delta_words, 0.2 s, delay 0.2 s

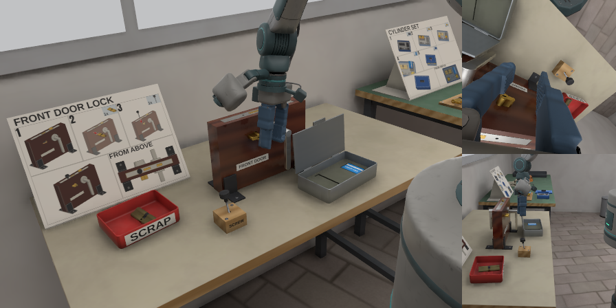R 58 425 916, -13 99 -10, -63 -16 -76, 43. Camera 1379, -3 44 90, 100 7 0

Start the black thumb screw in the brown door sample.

R left 41 up 7 near 82 tipaway 8 ccw 46 tipright 1 open 6
